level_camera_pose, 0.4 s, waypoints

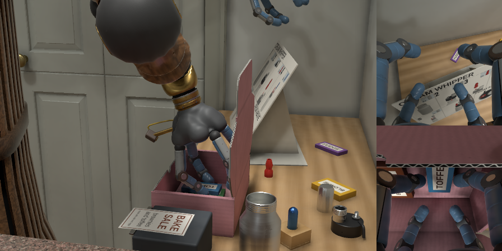R 67 453 1031, 36 93 -9, 80 -26 54, 66, tips 0 -44 179, 45 1 179, 0 42 178, -42 0 178. L 295 124 1498, 63 71 -31, 15 -50 -85, 90, tips 0 55 179, 55 0 178, 0 -54 178, -54 0 178. Base. Camera 494, 0 30 95, 100 0 0
R517613508536593491580474554066t500500500i500500500m500500500r500500500 L574531624563571469515450415090t500500500i500500500m500500500r500500500 B500500500

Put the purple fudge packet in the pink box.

R517609508536593491580474554070t500499500m500504501r497500500 L575532624562571468511451413087t500496499i496500500m500504500r504500500
